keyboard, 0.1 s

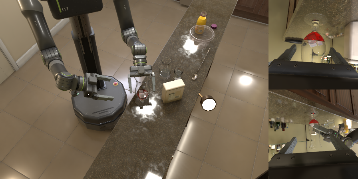R -136 878 658, 87 47 15, -17 0 99, 105. L 21 942 694, 7 47 -88, 100 0 8, 105. Camera 2038, -2 80 60, 100 2 0

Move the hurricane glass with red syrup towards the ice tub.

L> f1 s1
